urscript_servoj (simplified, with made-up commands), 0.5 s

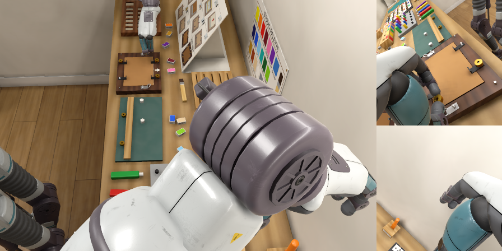R joints 26 75 20 111 76 -95 16, 518 -570 541, 0 0 -100, 100 0 0, 119, tips 21 -14 152, 30 130 154, 6 130 155. L joints 72 63 -91 80 -56 68 75, 563 410 47, 0 -3 -100, 28 96 -3, 2, tips 24 -41 133, 27 -73 135, 8 -54 84. Torso joints 564. Base. Camera 285 -734 988, 25 60 -76, 94 -34 4
right: servoj([0.4462, 1.3027, 0.3478, 1.9437, 1.3345, -1.6618, 0.2707])
right: rq_move(0)
right: set_thumb([0.021, -0.014, 0.152])
right: set_index([0.030, 0.130, 0.154])
right: set_middle([0.006, 0.130, 0.155])
left: servoj([1.2485, 1.0938, -1.5856, 1.4012, -0.9832, 1.1844, 1.3158])
left: rq_move(250)
left: set_thumb([0.024, -0.041, 0.133])
left: set_index([0.027, -0.073, 0.135])
left: set_middle([0.008, -0.054, 0.084])
set_torso([0.564])
set_base([0.000, 0.000, 0.0000])

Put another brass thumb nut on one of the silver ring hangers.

right: servoj([0.4464, 1.3032, 0.3468, 1.9432, 1.3347, -1.6618, 0.2706])
left: servoj([1.2415, 1.0834, -1.5863, 1.3710, -0.9857, 1.1845, 1.3065])
left: rq_move(254)
left: set_thumb([0.024, -0.043, 0.132])
left: set_index([0.027, -0.071, 0.134])
left: set_middle([0.009, -0.055, 0.084])
set_base([0.000, 0.000, 0.0001])
